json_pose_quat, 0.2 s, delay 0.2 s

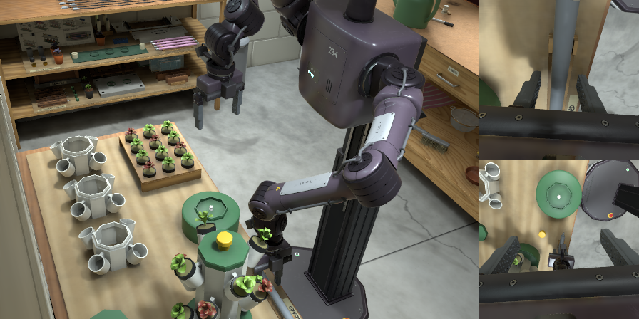R 440 1 411, 0 0 -100, -97 -24 0, 110. L 393 271 35, 0 18 -98, -100 1 0, 48. Base. Camera 926 983 1138, -39 -68 -62, -89 44 8
{"right": {"position": [0.440, 0.001, 0.411], "rotation": [0.001, -0.787, 0.617, 0.002], "gripper": 0.110}, "left": {"position": [0.393, 0.271, 0.035], "rotation": [0.064, -0.703, 0.706, 0.061], "gripper": 0.048}, "base": [0.000, 0.000, 0.000]}

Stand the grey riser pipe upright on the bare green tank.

{"left": {"position": [0.393, 0.270, 0.031], "gripper": 0.008}}
